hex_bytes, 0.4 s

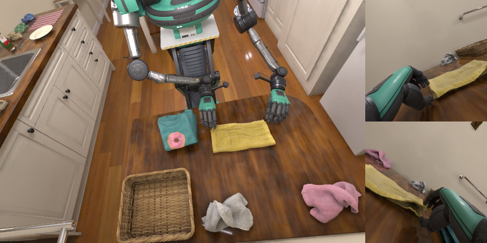R -4 739 460, 1 76 -65, 1 -65 -76, 33, tips 15 25 124, 20 74 125, 4 72 125, -13 69 122, -28 71 109. L 248 740 460, -35 72 -60, -3 63 77, 28, tips 15 -26 124, 21 -68 125, 4 -68 126, -13 -68 122, -28 -71 110. Base. Camera 1556, -17 82 55, 98 20 0

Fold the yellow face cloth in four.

7E07797608527F5801B0D8028347F28078108027F57E17F58007F28007FF7EA8007DF8987547C87B67D5B53800800800800800800800800800800800800800800800800800800
